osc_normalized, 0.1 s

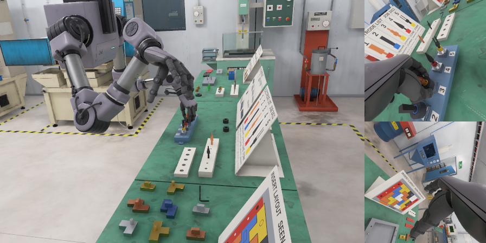R 482 -506 443, 2 -57 -82, 96 -23 19, 96, tips 15 -12 123, 26 105 124, 5 106 125, -16 106 122, -40 102 103. L 370 271 67, -1 0 -100, -74 68 1, 29, tips 15 -26 124, 23 -71 126, 5 -70 125, -11 -40 63, -27 -38 56. Base. Camera 670 -1210 666, -20 90 -38, 98 19 -6

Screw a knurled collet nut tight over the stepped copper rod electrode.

[0.000, 0.000, 0.000, 0.000, 0.000, 0.000, -1.00, 0.000, 0.000, 0.000, 0.000, 0.000, 0.000, 0.000, 0.000, 0.000, 0.000, 0.000, 0.000, 0.000, 0.000, 0.000, -0.001, -0.005, -0.001, -0.001, 0.002, 0.311, 0.30, 0.000, 0.000, 0.000, 0.000, 0.000, 0.000, 0.000, 0.000, 0.000, 0.000, 0.000, 0.000, 0.000, 0.000, 0.000, 0.000, 0.000, 0.000]
